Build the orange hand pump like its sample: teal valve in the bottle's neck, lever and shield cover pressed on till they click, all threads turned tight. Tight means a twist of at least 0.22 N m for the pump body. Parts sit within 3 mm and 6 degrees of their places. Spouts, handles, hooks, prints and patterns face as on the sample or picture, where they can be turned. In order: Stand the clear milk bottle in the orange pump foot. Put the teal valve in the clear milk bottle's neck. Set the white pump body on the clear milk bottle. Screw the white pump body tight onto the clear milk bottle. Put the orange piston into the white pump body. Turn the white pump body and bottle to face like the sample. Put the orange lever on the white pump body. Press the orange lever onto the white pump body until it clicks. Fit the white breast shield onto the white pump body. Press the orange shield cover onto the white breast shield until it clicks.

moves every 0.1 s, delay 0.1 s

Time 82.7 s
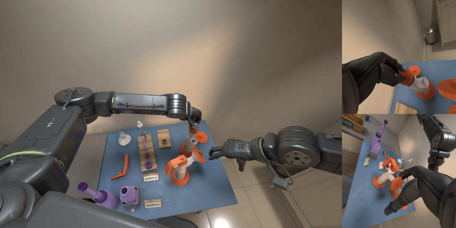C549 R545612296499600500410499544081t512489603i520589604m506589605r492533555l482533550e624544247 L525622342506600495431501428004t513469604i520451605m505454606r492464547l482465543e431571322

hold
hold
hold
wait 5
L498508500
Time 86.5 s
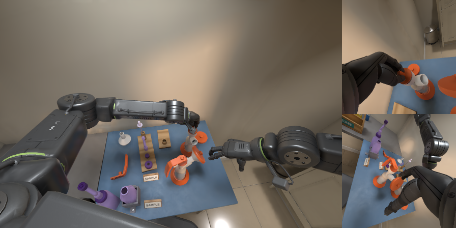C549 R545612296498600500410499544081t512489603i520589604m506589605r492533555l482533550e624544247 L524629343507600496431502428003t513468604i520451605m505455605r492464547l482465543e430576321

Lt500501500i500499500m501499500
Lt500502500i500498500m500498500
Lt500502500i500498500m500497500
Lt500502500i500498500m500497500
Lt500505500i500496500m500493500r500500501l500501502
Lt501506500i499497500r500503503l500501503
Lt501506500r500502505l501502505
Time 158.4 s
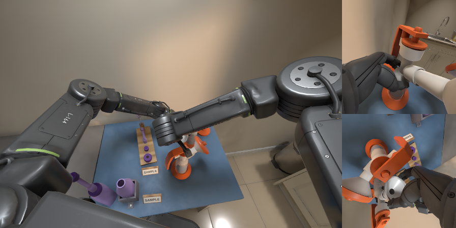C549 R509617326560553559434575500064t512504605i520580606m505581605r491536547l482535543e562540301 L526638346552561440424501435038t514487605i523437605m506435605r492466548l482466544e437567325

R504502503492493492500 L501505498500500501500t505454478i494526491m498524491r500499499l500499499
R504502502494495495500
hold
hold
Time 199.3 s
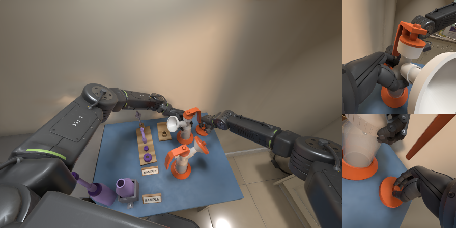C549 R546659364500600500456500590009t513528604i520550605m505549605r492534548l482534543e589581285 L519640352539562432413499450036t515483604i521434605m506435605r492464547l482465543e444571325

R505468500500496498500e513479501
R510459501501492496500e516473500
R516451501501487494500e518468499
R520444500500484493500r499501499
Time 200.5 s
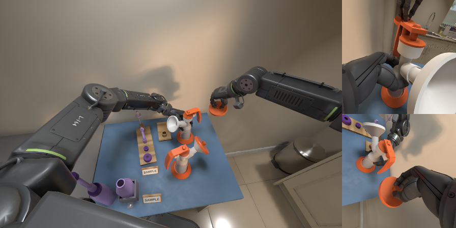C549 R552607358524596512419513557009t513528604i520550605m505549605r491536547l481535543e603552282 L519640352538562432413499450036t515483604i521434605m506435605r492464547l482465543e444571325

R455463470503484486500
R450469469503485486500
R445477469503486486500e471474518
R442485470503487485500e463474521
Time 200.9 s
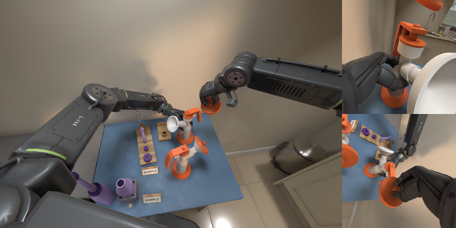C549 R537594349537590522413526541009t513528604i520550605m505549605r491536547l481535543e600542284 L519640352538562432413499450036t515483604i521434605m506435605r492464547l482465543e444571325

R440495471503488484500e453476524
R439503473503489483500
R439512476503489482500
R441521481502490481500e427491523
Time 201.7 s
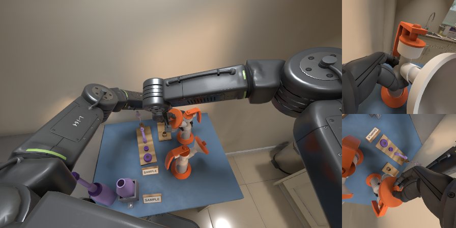C549 R498603336565565539425562523009t513528604i520550605m505549605r491536547l481535543e560536300 L519640352539562432413499450036t515483604i521434605m506435605r492464547l482465543e444571325

R489538507501497488500e468537503
R501528508501498493500e487526501
R507517506
R506508503
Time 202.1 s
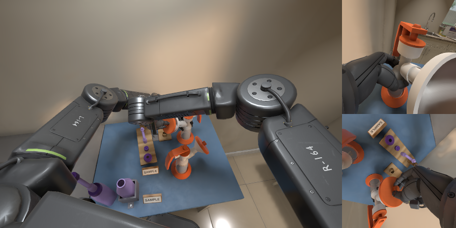C549 R494615338573555542434572521009t513528604i520550605m505549605r491536547l481535543e546549302 L519640352539562432413499450036t515483604i521434605m506435605r492464547l482465543e444571325

hold
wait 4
R502500500
hold
hold
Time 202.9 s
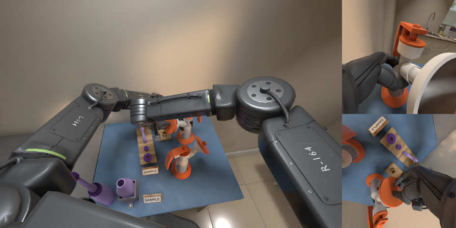C549 R495616339572555542433572521009t513528604i520550605m505549605r491536547l481535543e547550302 L519639352539562432413499450036t515483604i521434605m506435605r492464547l482465543e444571325

hold
R504501504499502499500
R507503507499503498500
R509505508
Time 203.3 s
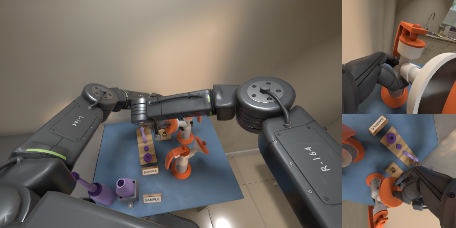C549 R496616340573555541434572521009t513528604i520550605m505549605r491536547l481535543e547551302 L519639352539562432413499450036t515483604i521434605m506435605r492464547l482465543e444571325

R509506506499501499500i497488495
R507504503
hold
hold
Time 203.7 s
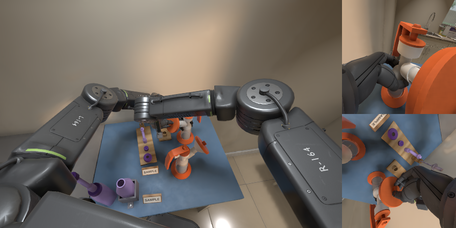C549 R498618341575554539435573522009t513528604i519550605m505549605r491536547l481535543e547552302 L519639352539562432413499450036t515483604i521434605m506435605r492464547l482465543e444571325

hold
R503501501 L499506497
R504502502 L498506497
R505502502 L497506496
R507503503e506507500 L497506496
R508504503 L496506496t500461482i496526493m499522492
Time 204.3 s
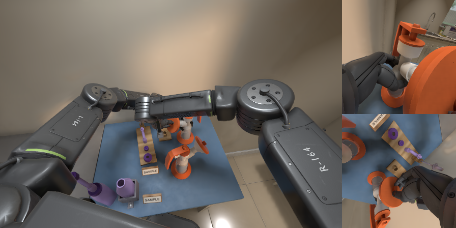C549 R498618342574554539435573521009t513528604i519550605m505549605r491536547l481535543e548552302 L519639352539562432413499450036t515482604i521432605m506434605r492464547l482465543e444571325

R509505504 L496506496
R509505504 L495506495t500463483i496528493m499524492
R510506504i499489497 L494506495
Lt503464482i497527494
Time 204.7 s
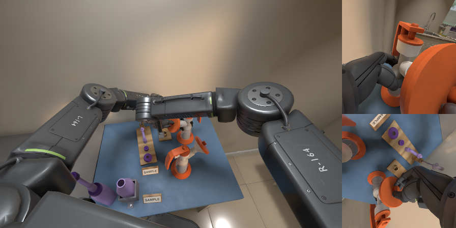C549 R499618342574554539435573521009t513527604i519550605m505549605r491536547l481535543e548554302 L518640352539562432413500450036t515479604i521429605m506431605r492464547l482465543e443571325

hold
hold
hold
R509505504t502515495i499493497m500494497 L497505497
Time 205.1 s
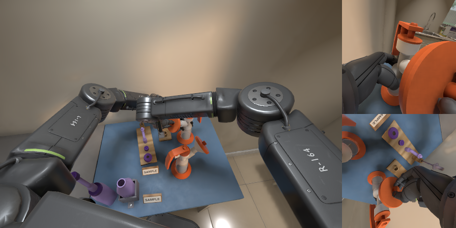C549 R499619342574554539435573521009t512527604i520549605m505548604r491536547l481535543e549554303 L518640352539562432414500450036t516477603i522427605m506429605r492464547l482465543e443571325

R508504503t501505499i500498499m500498499
R506503503t500499500i500501500m500501500 L498505498
R505503501t500499500i500502500m500502500 L499505498
R503501500t500498500i500503500m500502500 L500505499
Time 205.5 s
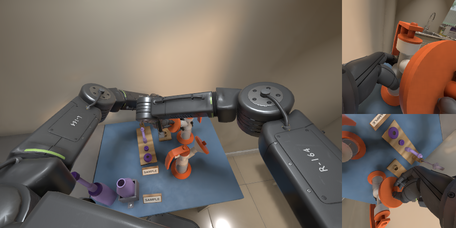C549 R499618342574554539435573521010t512526604i520549605m505548605r491536547l481535543e549554302 L518640352539562432414500450036t517477603i522427605m507429605r492464547l482465543e443571325

R500499498t501498500i500504501m500503500 L501505499
R493495495t501494501i500509501m500508501r500499501l500499501e491492501 L502505499
R485490491t501488501i500514501m500514501l501498502e483485499 L503505499t501464482i496527495m498524493
R479486488t500491501i500512500r500500504l501497504e479482498
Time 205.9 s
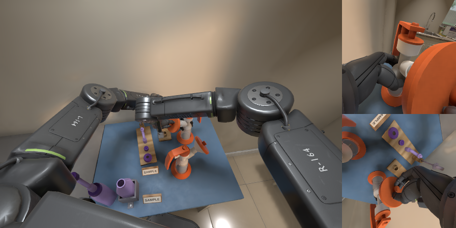C549 R498618341575554539436573522017t512523604i520553605m505553605r491536547l481535543e548553302 L518640352539562432413500450036t517480604i522430605m507432605r492464547l482465543e443571325

R478485487t500496500i500506500m500506500r500499504l501499505e480483497 Li496523496m498521494
R485489491i500501500r500499506l500499503e484489498
Ri500499500m500499500l500500502
R499498498r500500504l500500501 Lt502460480
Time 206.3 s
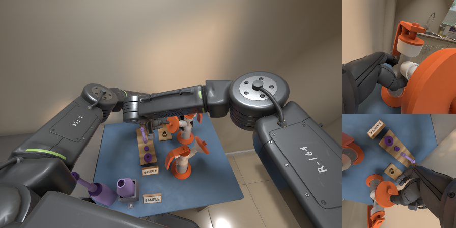C549 R491613338575554539436573522035t512516604i520564605m505563605r491534552l482533547e541547301 L519640352539562432413500450036t517481604i521431605m507433605r492464547l482465543e444571325

Ri500499500r500500502l500500501
Rl500500501
Rl501500501 Lt501461481
R502500499500500501500t500495500i500505500m500505500l501500501 L501505498t500475491i498515498m499513497
R504498498499501504500t500490500i500510500m500510500 L501502498t500495499i500503500m500502500
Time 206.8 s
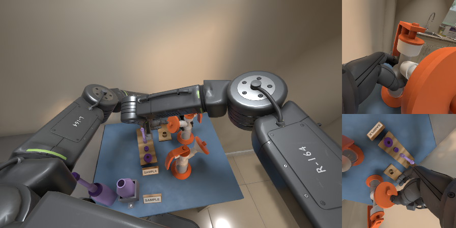C549 R490613337575554539436573522034t512516604i520563605m505563605r491534555l482533549e541547301 L519640352539562432413500450036t517481604i521431605m507433605r492464547l482465543e444572325

R507496495499501508500t500485500i500515500m500515500l500500501e522503502 L501500498t500501500i500499500m500499500
R510494492498501512500t500482500i500517500m500517500e532507503 L501498498t500501500i499498500m500498500
R512493489497501516500t500482499i500517499m500518500 L501496498t500501500i499498500m500498500
R514491487497501519500 Lt500501500i500497500m500497500
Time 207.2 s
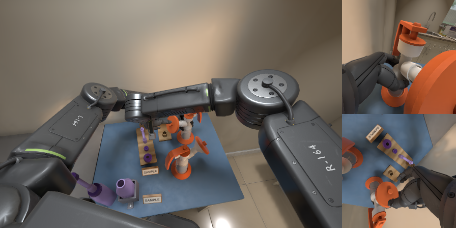C549 R492611335570560538430568521063t512502605i520577606m505577606r491534555l482533550e547546301 L519639352538562432413499450041t517484604i522429605m507431605r492464547l482465543e444570324

R516491486496501521500i500506499e548495497 Lt499509500i500493500m500492500r500500501l500500501
R516490485496501522500e548491494 Lt497516500i499488500m499485500r500501503l500501502
R516489485495501522500 L500499499t497516500i499489500m499486500r500502506l500502505
R516487484495502522500 L498499502502499502500t497510500i499495500m499494500
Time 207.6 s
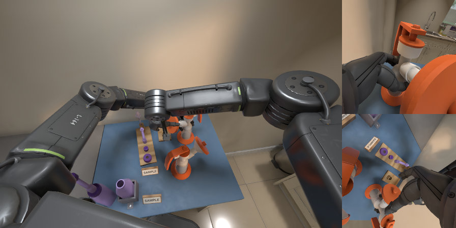C549 R495610332556575535417553520081t512490603i520589604m505589606r491534555l482533550e563546300 L519639351538562432413498450050t517488604i521424605m507426605r492464547l482465543e443569324

R516482485494503520500 L496498506505498504500i499501500m499501500l500500503
R514476486492506514500 L493497511508496506500i499504500m499505500r500500502l500500501
R511473488490507507500 L490496515511494507500t499506500i500497500m500498500r500500502l501500501
R507477492490508501500 L488495518513493508500t499510499i500492499m500492500l501500502
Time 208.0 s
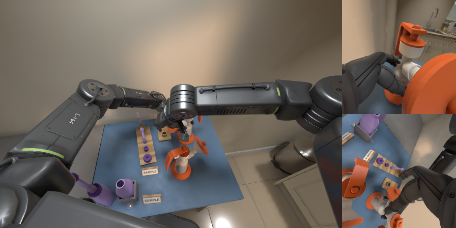C549 R500604326534590527407530520081t512490603i520588605m505589606r491534555l482533550e579546296 L517639354537567435414497448070t513501604i520418606m505418605r492466553l482467548e441567325

R504484495492506498500 L486494520514493509500r500500502
L487495520514493509500
L489495519513494509500l500500501e495486501
L491496515511494508500
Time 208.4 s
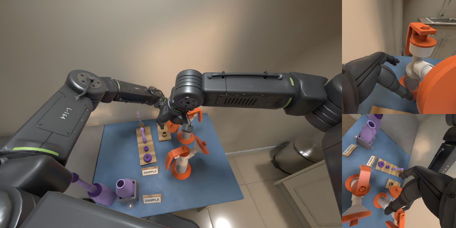C549 R502598324536592515408532524081t512490603i520588605m505589606r491534555l482533550e581543295 L513638362534580450419498441080t512511603i520412605m505411605r492466555l482467550e438560325

L494496511508496506500
L496498505
hold
hold
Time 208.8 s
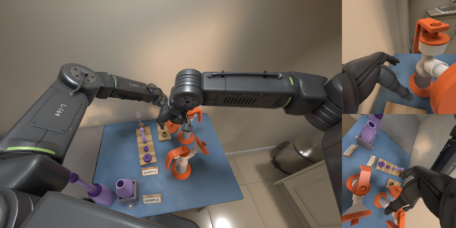C549 R502598324536592515408532524081t512490603i520588605m505589606r491534555l482533550e580543295 L510637367530587461423498436080t512511603i520412605m505411605r492466555l482467550e436556326

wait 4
R500499498
R500499497
hold
hold
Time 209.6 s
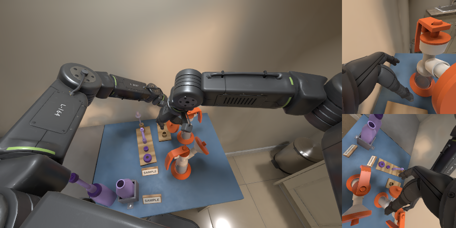C549 R502598323536592515408532524081t512490603i520588605m505589606r491534555l482533550e580543295 L510637367530587461423498436080t512511603i520412605m505411605r492466555l482467550e437556325

hold
R501499499
hold
hold
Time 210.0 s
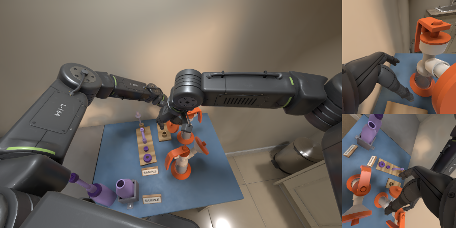C549 R502598323536592515408532524081t512490603i520588605m505589606r491534555l482533550e580543295 L510637367530587461423498436080t512511603i520412605m505411605r492466555l482467550e437556326

hold
hold
hold
hold
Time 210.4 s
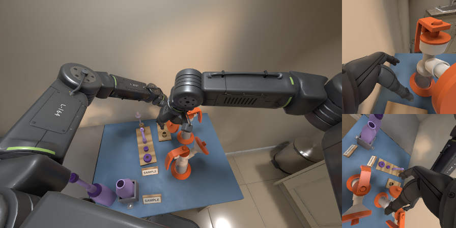C549 R502598323536592515408532524081t512490603i520588605m505589606r491534555l482533550e580543295 L510637367530587461423498436080t512511603i520412605m505411605r492466555l482467550e437556326

done
